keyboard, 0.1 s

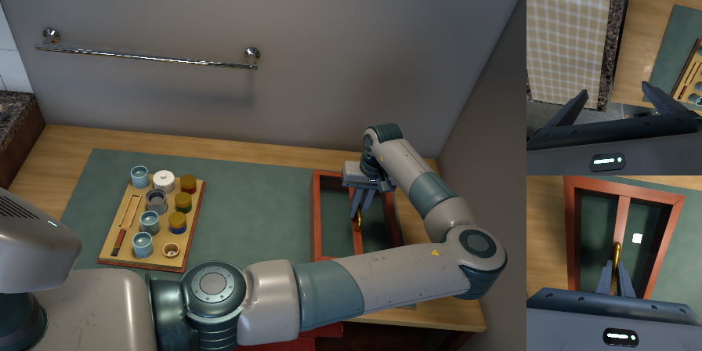R 319 904 729, 0 100 -1, -100 0 7, 11. L -676 735 720, 0 100 0, 96 0 27, 128. Base. Camera 1015, 6 73 68, 100 -8 0

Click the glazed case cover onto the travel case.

R> a25 r7 x11
